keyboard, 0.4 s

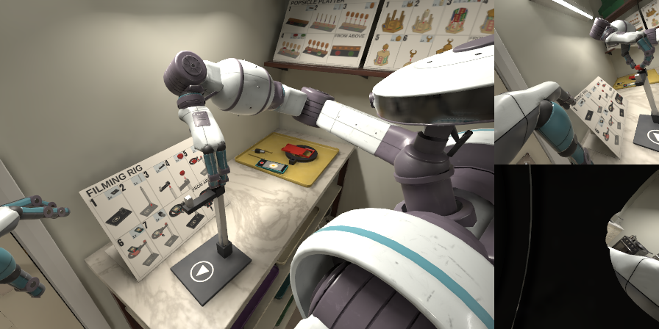R -90 337 499, 1 100 0, 34 0 -94, 27, tips 20 35 152, 34 83 154, 9 81 154. L -388 364 305, 13 87 47, 10 46 -88, 119, tips 21 14 152, 30 -130 154, 6 -130 154. Base. Camera 1524, -1 53 85, 100 3 0

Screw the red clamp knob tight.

R> d1 e39 x15 thumb 0 2 -1
